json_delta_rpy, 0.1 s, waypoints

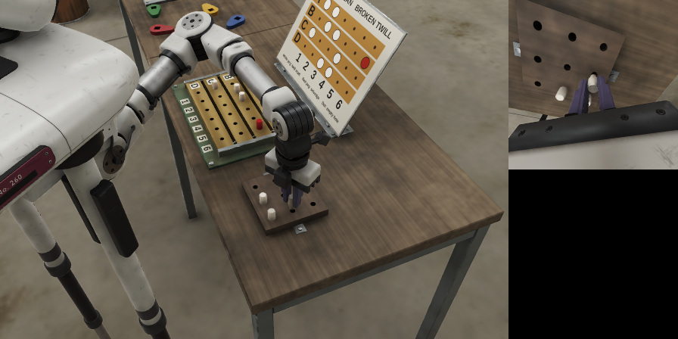R 435 -355 922, 0 0 -100, -15 -99 0, 16. Base. Camera -183 -671 1722, 58 39 -71, 51 -86 -5

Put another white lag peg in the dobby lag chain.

{"arm": {"position": {"x": 2.8, "y": 12.9, "z": 29.3}, "rotation": {"roll": 0.2, "pitch": 0.1, "yaw": -0.2}, "grip": 0.00}, "base": {"forward": 0.4, "left": 0.5, "turn_left": 0.0}}
